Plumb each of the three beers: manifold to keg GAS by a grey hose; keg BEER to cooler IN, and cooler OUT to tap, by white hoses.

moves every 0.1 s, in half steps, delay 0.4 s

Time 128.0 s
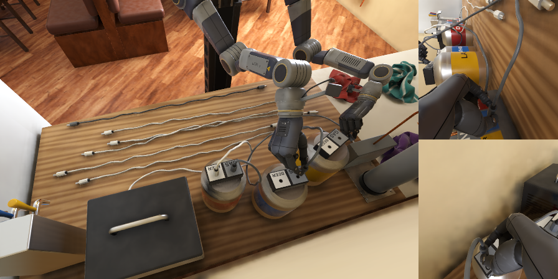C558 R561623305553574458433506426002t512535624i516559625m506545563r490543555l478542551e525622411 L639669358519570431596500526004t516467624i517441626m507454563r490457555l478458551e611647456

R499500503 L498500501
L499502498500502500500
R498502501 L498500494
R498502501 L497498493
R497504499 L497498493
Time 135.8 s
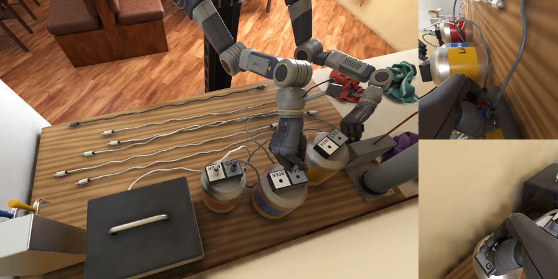C558 R561623305553574458433506426000t509546621i520545624m506543573r491540565l478539558e525622411 L639671354520567429596500527009t515470625i516436626m506456572r490459563l478460556e611646454

Rm500500498l500501498 Lr500501501
Rm500500497r500501498 Lt500494500i500506500
Rr500500498l500501498
Rt502499501i500502501 Lt500497499i500504499
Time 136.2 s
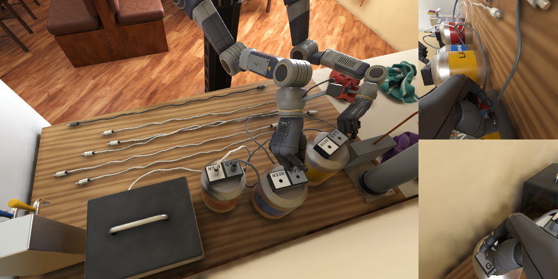C558 R561623305553574458433506426000t509546621i521547624m506543572r490540564l479539558e525622411 L638671358521567429596500529008t515470625i516436626m506457574r490459565l478461559e609649458

Rm500500501l501500500 Lt500498499i500502499
Rt502498501r500500501 Lt500498500
Ri500503501m500500502l500499501 L498498501
Rt502498501m500500502r500500502l500499502 L499498498t500501500
L502498493t500494498i501506498m500500499r500500499
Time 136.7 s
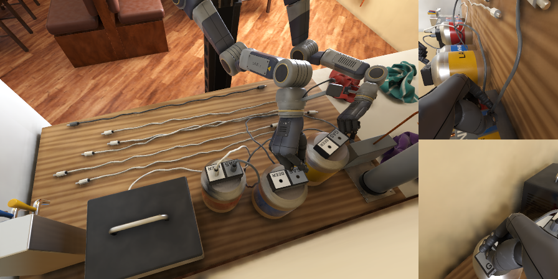C558 R561623305553574458433506426000t509547621i521547625m506543569r490541561l479540556e525622411 L638671358521567429596500529001t516465624i516442625m506457574r490460566l479461559e609649458

Ri500502501 L502498488t501490496i502511496m500500497r500500497l500500497
L503496486t500492498i501508498
Rt502499500i500501500 L504494483t500490497i502510497m500500497r500500497
Rt502501500i501500500m500500499r500500499l500500499 L507492480t500487495i502513495m500500497r500500497l501499498
Rm500500498r500500498l500501498 L510490477497498497500t499485495i502514495m500500497l501499498
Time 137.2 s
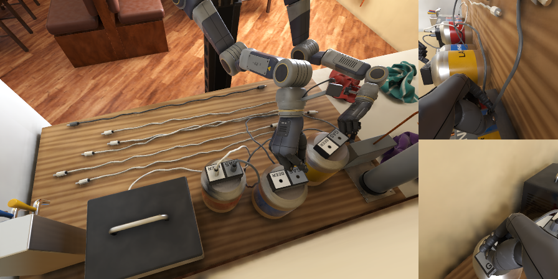C558 R561623305553574458433506426000t509546622i521548625m506543572r490541564l479539558e525622411 L639671357521567429596500528000t516464624i516444625m506456574r490460566l479461559e609649458

Rt502500500m500500497 L513490473i501515494m500500497r500500497l501499498
Rr500501498l501500498 L515490473t498484495m500500497l500500498
Ri499500500 L516490470m500500497r500499497l500500498
L517492467t498485495i502514495m500500497l500500498
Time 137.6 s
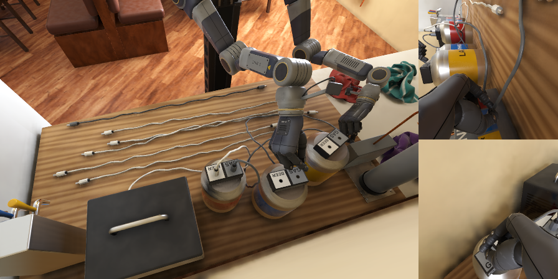C558 R561623306553574458433506426000t509547621i521547624m506543571r490541563l478539557e525622411 L639671356520568430596500528000t518463624i518445625m506456570r490460562l479460556e610647456

L515494473t498486495i502512495m500500497r500499498l500499498
L513494473t498487496i502511496
L513492473t498488496m500499498r499499499
L516490474t498486495i502512496
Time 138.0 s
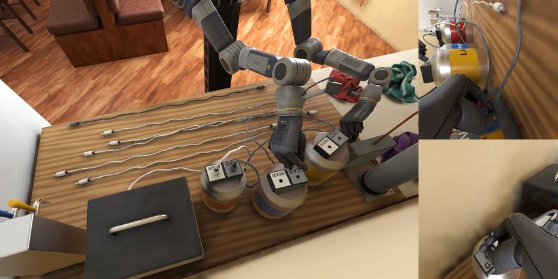C558 R561623306553574458433506426000t510547621i521547625m506543569r490541561l479540555e525621411 L639670355520568430596500527000t519464624i516445624m506456566r490459558l479460553e611646454

L518490476t497484494i501514495r500499499
L519492477r500499499
L521494477
L520494475r500499499
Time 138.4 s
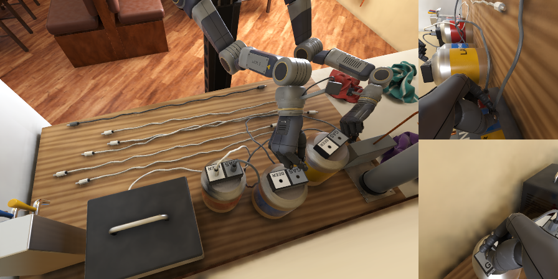C558 R561623306553574458433506426000t509547621i521547624m506543569r490541561l479540555e525621411 L639670354520569430596500527000t520464624i517445624m506455563r490458557l478459551e611645454

Ri501500500 L518494474
hold
L516494474t497486495i502513495
hold
hold
